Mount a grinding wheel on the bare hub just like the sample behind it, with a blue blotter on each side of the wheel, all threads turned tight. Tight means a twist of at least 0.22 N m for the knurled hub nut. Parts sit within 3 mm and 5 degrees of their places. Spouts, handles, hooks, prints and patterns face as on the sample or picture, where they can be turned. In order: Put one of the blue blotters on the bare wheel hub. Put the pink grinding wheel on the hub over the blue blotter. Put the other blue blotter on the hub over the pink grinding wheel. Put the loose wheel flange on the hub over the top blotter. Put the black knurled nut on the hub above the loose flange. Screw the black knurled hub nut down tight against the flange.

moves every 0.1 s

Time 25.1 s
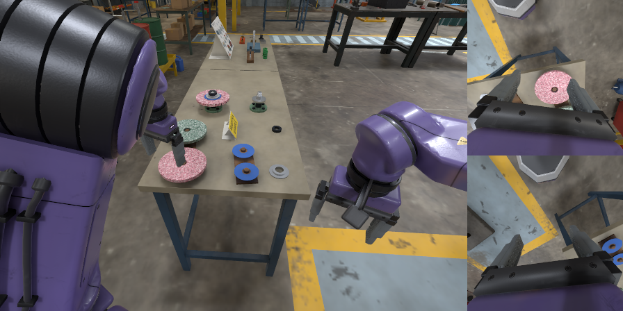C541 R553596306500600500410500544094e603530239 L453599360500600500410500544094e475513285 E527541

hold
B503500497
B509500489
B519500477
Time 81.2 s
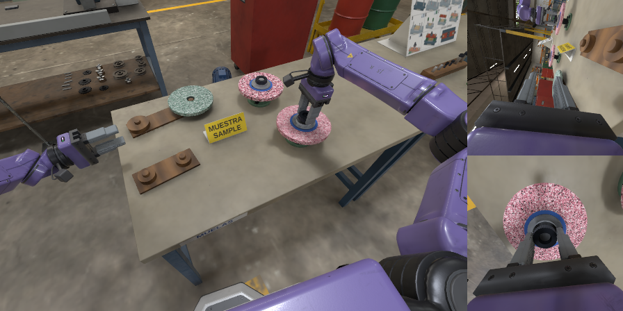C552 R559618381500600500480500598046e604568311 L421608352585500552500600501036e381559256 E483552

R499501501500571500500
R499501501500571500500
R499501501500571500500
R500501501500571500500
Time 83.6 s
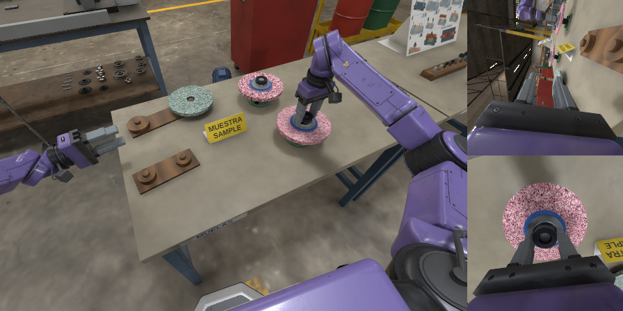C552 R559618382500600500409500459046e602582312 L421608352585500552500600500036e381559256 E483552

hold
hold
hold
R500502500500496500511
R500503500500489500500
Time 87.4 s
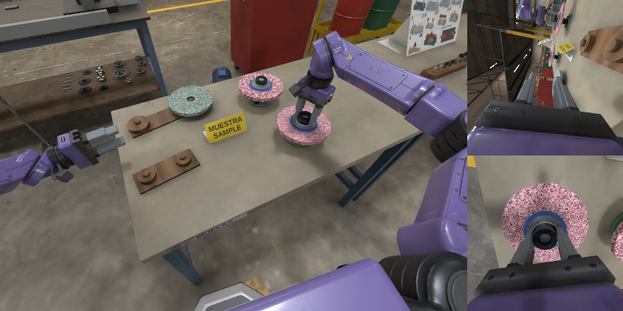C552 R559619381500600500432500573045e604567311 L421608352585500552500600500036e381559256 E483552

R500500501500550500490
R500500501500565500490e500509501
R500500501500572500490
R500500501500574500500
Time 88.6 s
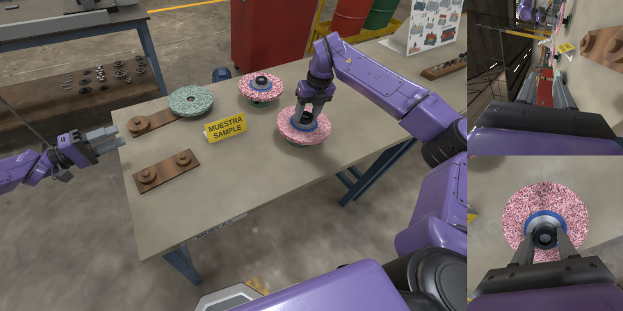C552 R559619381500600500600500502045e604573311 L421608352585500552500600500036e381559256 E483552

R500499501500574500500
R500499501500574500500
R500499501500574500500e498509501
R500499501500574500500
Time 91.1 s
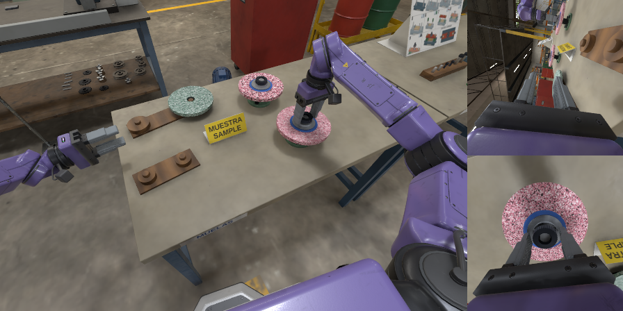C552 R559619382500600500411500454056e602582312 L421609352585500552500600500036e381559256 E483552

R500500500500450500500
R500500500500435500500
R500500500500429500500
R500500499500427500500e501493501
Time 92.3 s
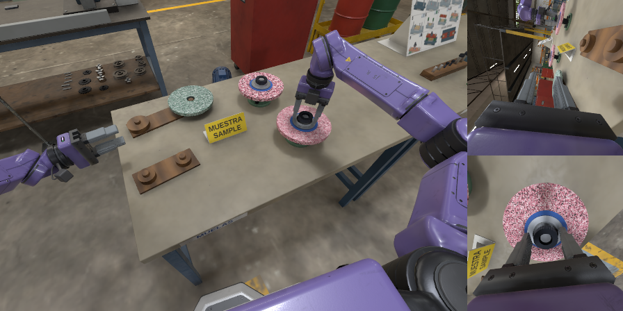C552 R559619382500600500596500471056e604574311 L421608352585500552500600500036e381559256 E483552

R500500500500426500500
R500500500500426500500
R500499500500426500500
R500500499500426500500
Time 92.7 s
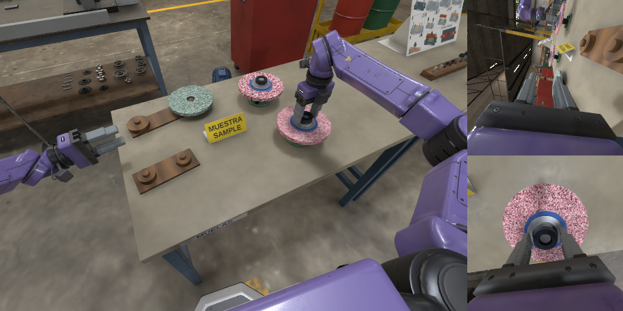C552 R559619382500600500586500552056e604572311 L421608352585500552500600500036e381559256 E483552

R500500500500426501500
R500500500500426501500e501496499
R500500500500426500500
R501500500500426500500
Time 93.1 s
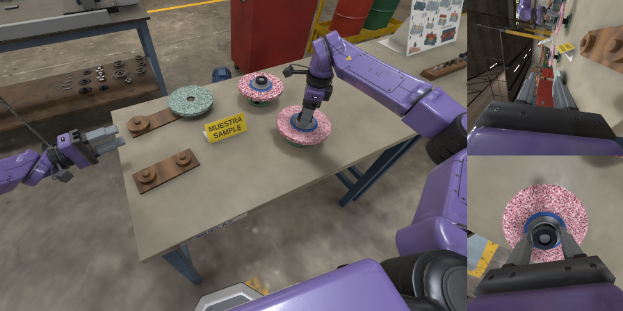C552 R559619382500600500519500598056e604570311 L421608352585500552500600500036e381559256 E483552

R500500499500426500500
R500499500500426500500
R500500500500430500500e499497501
R500500500500449500500
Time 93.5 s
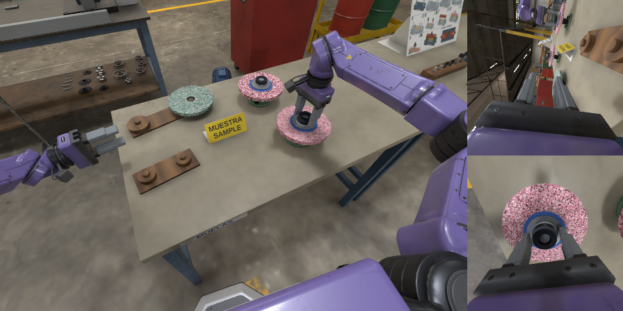C552 R559619382500600500442500581056e604568311 L421608352585500552500600500036e381559256 E483552

R500500500500471500500
hold
hold
hold
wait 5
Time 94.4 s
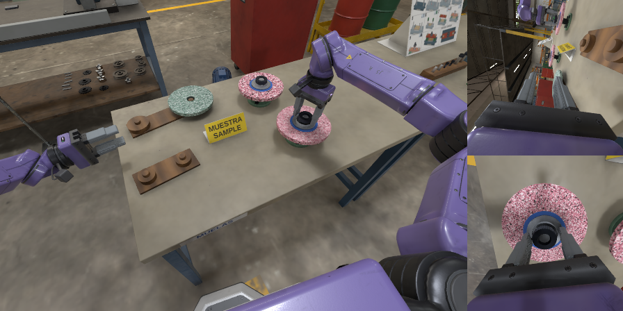C552 R559619382500600500429500571056e604568311 L421608352585500552500600500036e381559256 E483552

R500500500500504500460
R500501500500511500460
R500501500500530500460
R500500501500550500490
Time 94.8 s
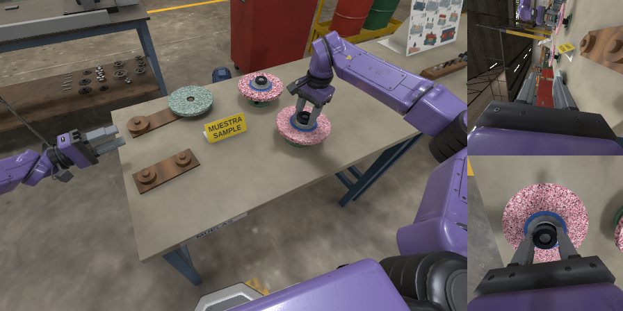C552 R559619382500600500443500582045e604568311 L421608352585500552500600501036e380559256 E483552

R500500501500565500490
R500500501500572500490
R500500501500574500500
R500500501500575500500e500509501
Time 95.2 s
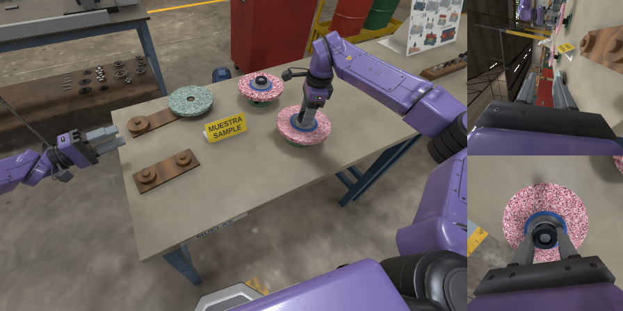C552 R559619382500600500519500598045e604569311 L421608352585500552500600501036e381559256 E483552

R500500501500575500500
R500500501500575500500
R500500501500575500500
R500500501500575500500
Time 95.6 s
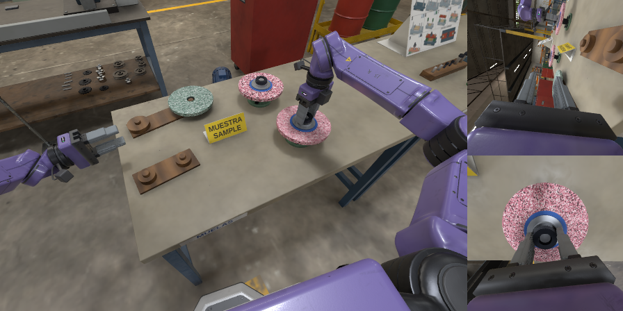C552 R559619382500600500586500552045e604572311 L421608352585500552500600501036e381559256 E483552

R499500501500575500500
R499500501500574500500
R499500501500574500500e499509501 Le500500500
R499500501500574500500
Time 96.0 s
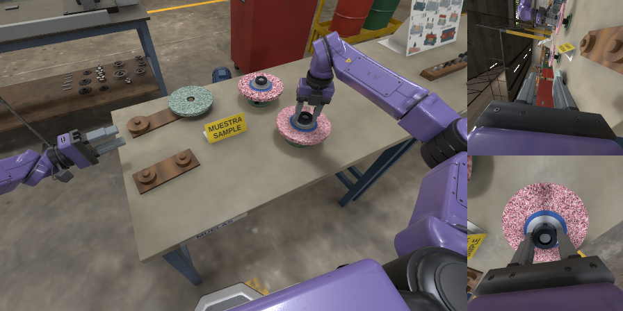C552 R559619382500600500596500472045e604573311 L421608352585500552500600501036e380559256 E483552

R499500501500575500500
R499500501500575500500
R500500501500575500500
R499500501500575500500e497510502
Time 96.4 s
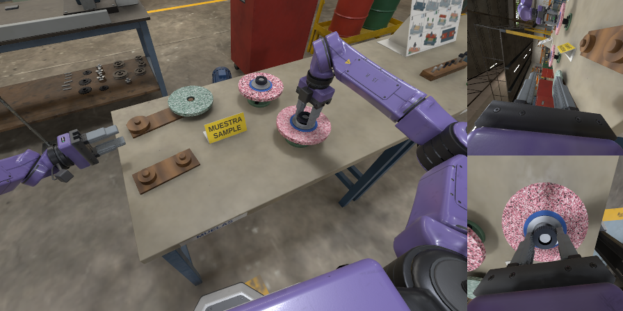C552 R559619382500600500543500410045e604576311 L421608352585500552500600500036e381559256 E483552

R499500501500575500500
R499500501500574500500
R499500501500574500500
R499500501500574500500
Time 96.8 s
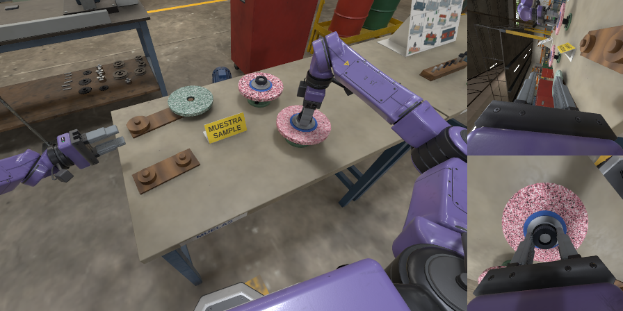C552 R559619382500600500462500407045e603579311 L421608352585500552500600501036e380559256 E483552

R499499501500575500500
R499499501500571500500
R499499501500552500500
hold
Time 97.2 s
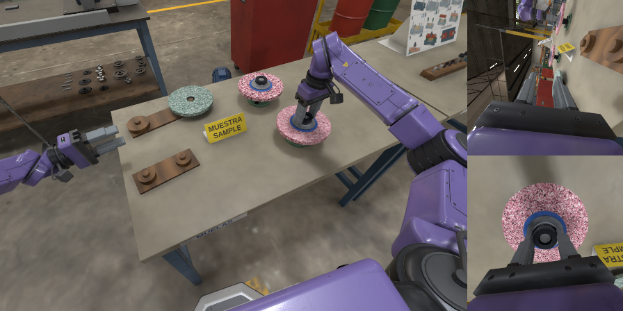C552 R559620381500600500411500455045e602581312 L421608352585500552500600500036e380559256 E483552

R499499501500511501500
hold
hold
hold
R499499501500496501511e499504500
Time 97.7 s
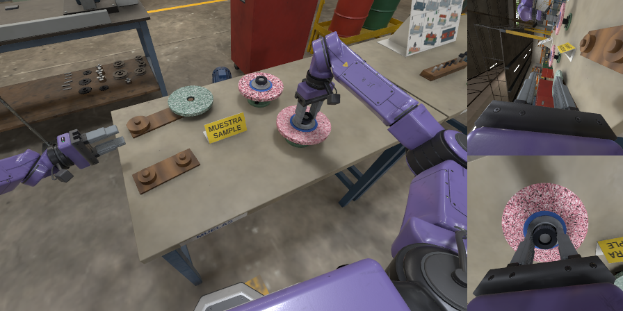C552 R559620381500600500408500460045e602581312 L421608352585500552500600501036e380559256 E483552

R499499501500489501500
R500500500500470500500
R500500499500450500500
R500500499500435500500
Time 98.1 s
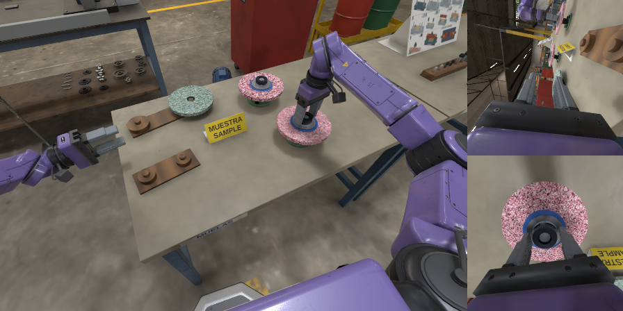C552 R559619381500600500422500437056e603581312 L421608352585500552500600500036e381559256 E483552

R500500500500429500500
R500500500500427500500
R501500500500426500500
R501499500500426500500
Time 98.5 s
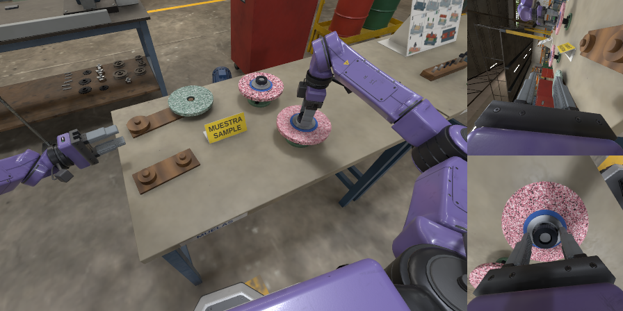C552 R559619382500600500492500400056e603578311 L421608352585500552500600500036e381559256 E483552

R500499500500426500500e502495498
R500499500500426501500
R500500500500426500500
R500500500500426500500
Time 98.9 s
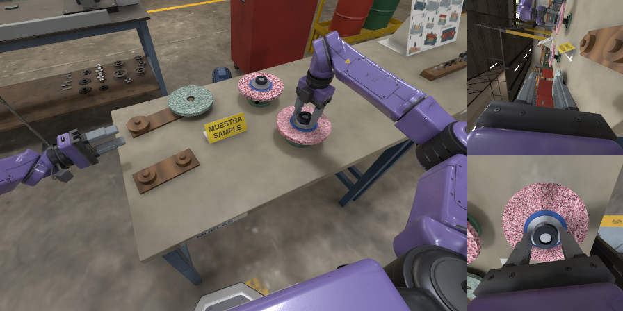C552 R559619382500600500569500427056e604575311 L421608352585500552500600500036e381559256 E483552

R500500500500426500500
R500500499500426500500
R500500500500426500500
R500500500500426500500
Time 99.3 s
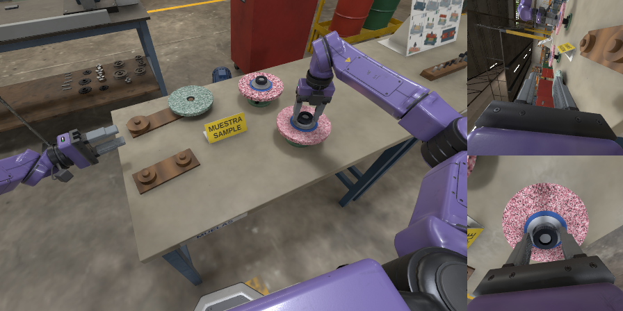C552 R559619382500600500600500502056e604572311 L421608352585500552500600500036e381559256 E483552

R500500500500426500500e501495499
R500499500500426501500
R500499500500426501500
R500499500500426500500
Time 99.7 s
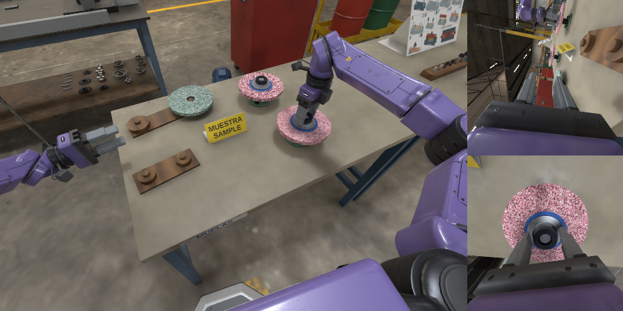C552 R559619382500600500566500575056e604570311 L421608352585500552500600500036e381559256 E483552

R500500500500426500500
R500500500500426500500e499496501
R500500500500426500500
R500500500500426500500
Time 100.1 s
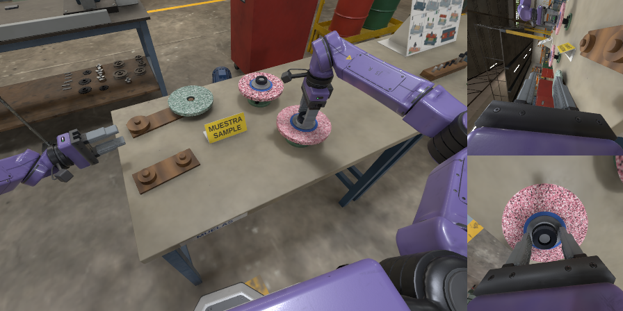C552 R559619382500600500488500599056e604569311 L421608352585500552500600500036e381559256 E483552

R500500500500430500500
R500500499500449500500
R500499500500471500500
hold
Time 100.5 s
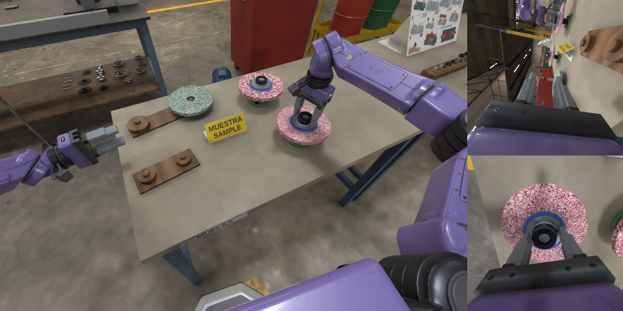C552 R559619382500600500431500573056e604567311 L421608352585500552500600500036e381559256 E483552

hold
hold
hold
R500500499500504500460
R500500499500511500460
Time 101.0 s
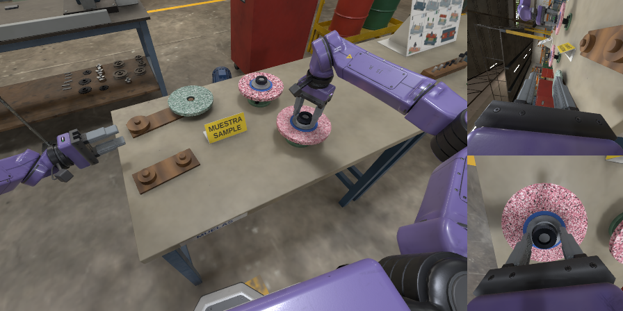C552 R559619382500600500430500571052e604567311 L421608352585500552500600500036e381559256 E483552

R500500500500531500460
R500500501500551500490e500508501
R500500500500565500490
R500500500500572500490
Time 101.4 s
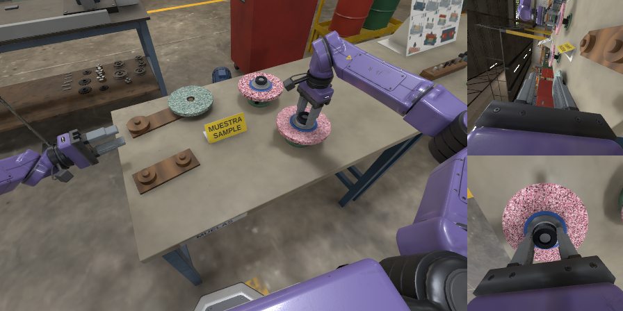C552 R559619381500600500468500595046e604569311 L421608352585500552500600500036e381559256 E483552

R500500500500574500500
R500500501500574500500
R499500501500574500500
R499500501500574500500
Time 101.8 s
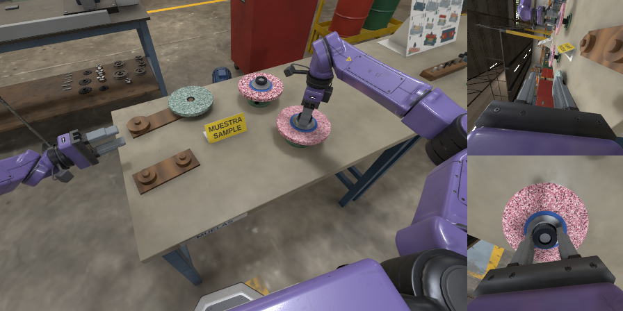C552 R559620382500600500548500588046e604570311 L421608352585500552500600501036e381559256 E483552

R499500501500574500500
R499500501500574500500e500508501
R500500501500574500500
R500500501500575500500
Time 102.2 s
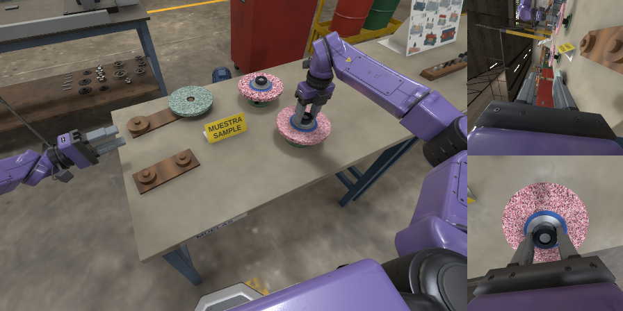C552 R559619381500600500597500523046e604572311 L421608352585500552500600500036e380559256 E483552

R500500501500575500500
R500500501500574500500e498508501
R499500501500574500500
R499500501500574500500
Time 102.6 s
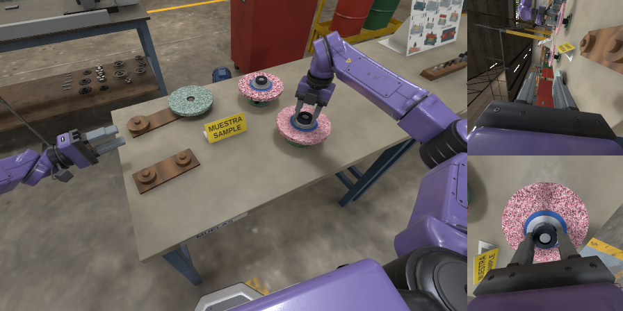C552 R559619381500600500582500443046e604574311 L421608352585500552500600500036e381559256 E483552

R499500501500574500500
R499500501500574500500
R499499501500574500500e497509502
R500499501500574500500
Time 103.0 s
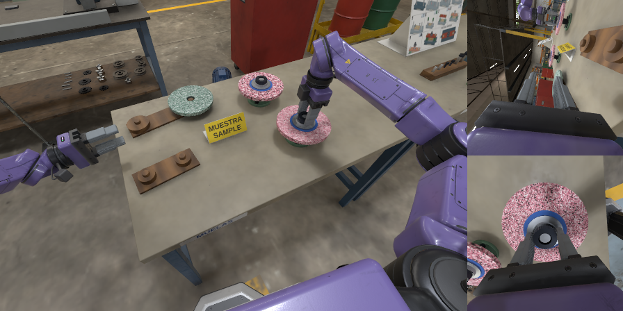C552 R559619382500600500513500401046e604577311 L421608352585500552500600500036e380559256 E483552

R500499501500574500500
R499499501500574500500
R499499501500574500500
R499499500500571500500e496510502
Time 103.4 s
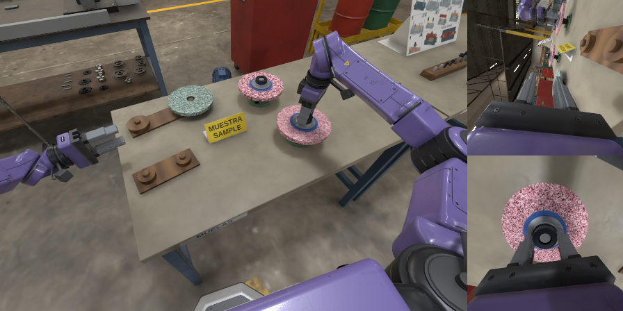C552 R559619381500600500435500424046e603579312 L421608352585500552500600500036e380559256 E483552

R499499500500551500500
R499499500500529500500
hold
hold
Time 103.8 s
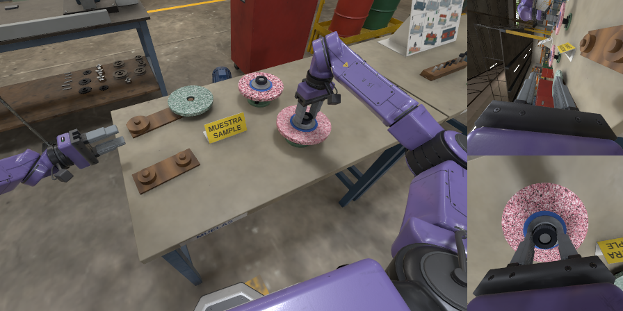C552 R559619381500600500408500460046e602582312 L421608352585500552500600500036e380559256 E483552

hold
hold
R499499500500496501511
R499499500500489501500
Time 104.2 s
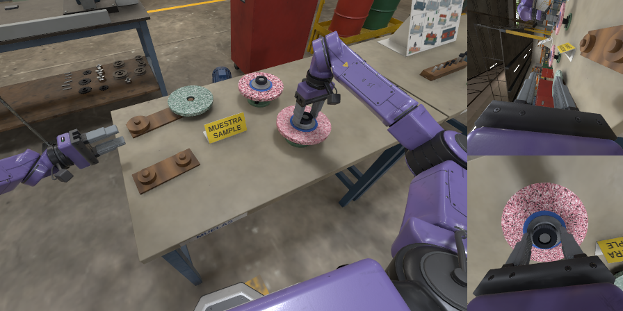C552 R559619381500600500409500458057e602582312 L421608352585500552500600500036e381559256 E483552

R500499500500470500500
R501500500500450500500
R501500500500435500500
R500500500500428500500
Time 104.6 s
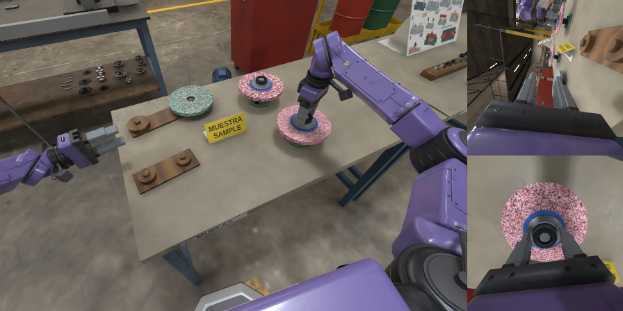C552 R559619381500600500444500417057e603580312 L421608352585500552500600500036e381559256 E483552

R500500500500426500500
R500500500500426500500e501493500
R500500500500426500500
R500500500500426500500
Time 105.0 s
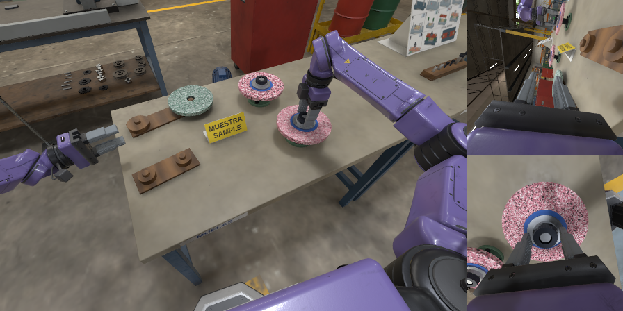C552 R559619381500600500523500403057e603577311 L421608352585500552500600500036e381559256 E483552

R500500500500426500500
R500499500500426500500
R500499500500426500500
R500500500500426501500e502495499
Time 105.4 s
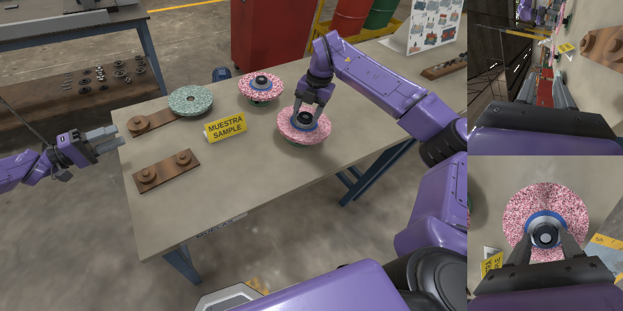C552 R559619382500600500588500452057e604573311 L421608352585500552500600500036e381559256 E483552

R500500500500426501500
R501500500500426501500
R500500500500426500500
R500500500501426500500
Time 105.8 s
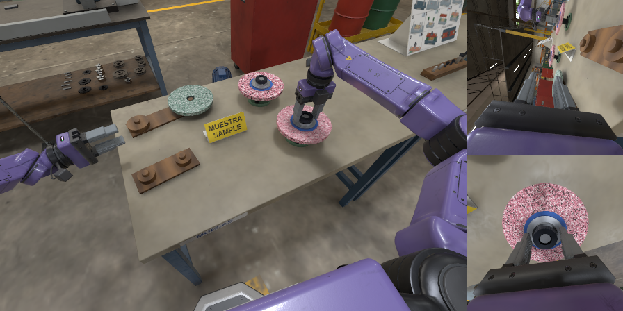C552 R559619382500600500594500533057e604571311 L421607352585500552500600500036e380559256 E483552

R500500500501426500500
R500499499500426500500e502496498
R500499500500426500500
R500500500500426500500
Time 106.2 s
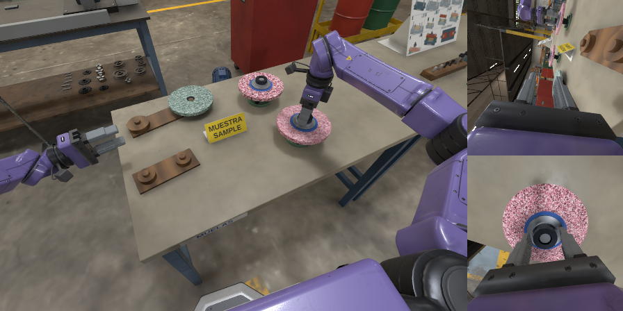C552 R559619382500600500539500592057e604570311 L421608352585500552500600500036e381559256 E483552

R500501500500426500500
R500500500500426500500
R500499500500426500500
R500499500500430500500e499497501
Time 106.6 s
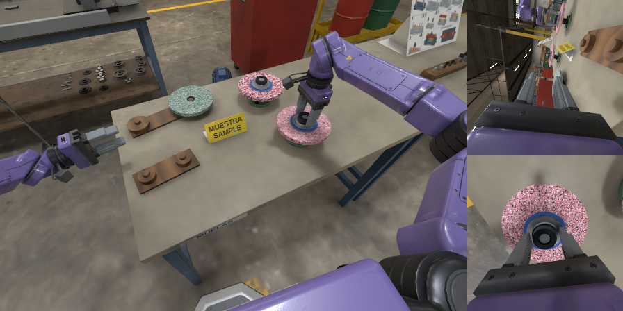C552 R559619382500600500458500591057e604568311 L421608352585500552500600500036e381559256 E483552

R501500500500449500500
hold
hold
hold
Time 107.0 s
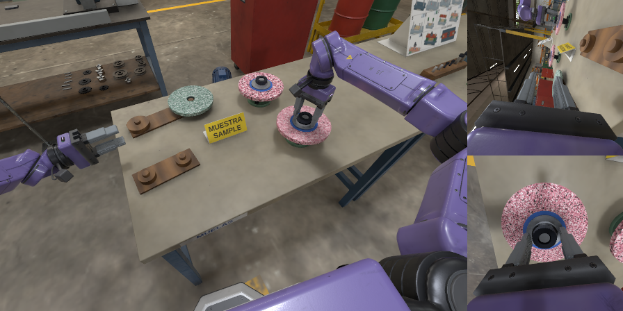C552 R559619382500600500430500571057e604568311 L421608352585500552500600500036e381559256 E483552

hold
R500499500500500500500
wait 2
R500500500500504500460
R500500499500511500460
R499500500500530500460
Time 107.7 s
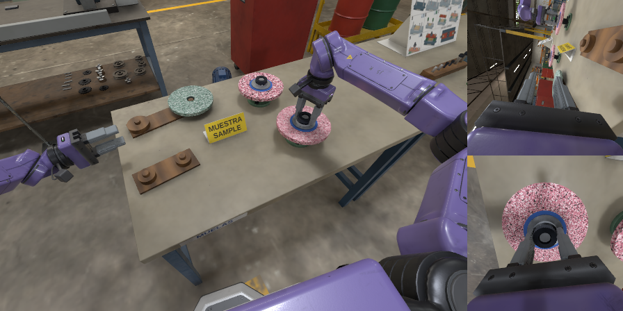C552 R559619382500600500432500574045e604568311 L421608352585500552500600500036e381559256 E483552

R499500500500550500490
R499500500500565500490
R499500500500572500490
R499500500500574500500
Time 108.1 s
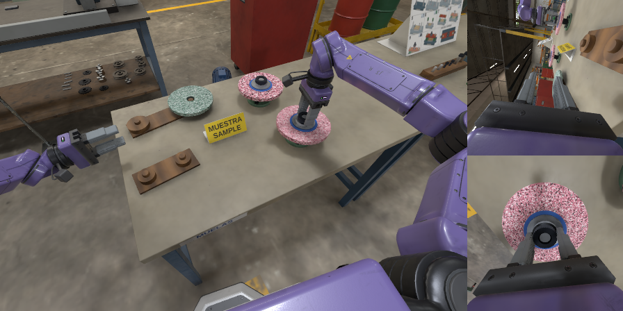C552 R559619382500600500488500599045e604568311 L421608352585500552500600500036e380559256 E483552

R499500500500574500500e500508501
R499500501500574500500
R499500501500574500500
R499500501500575500500
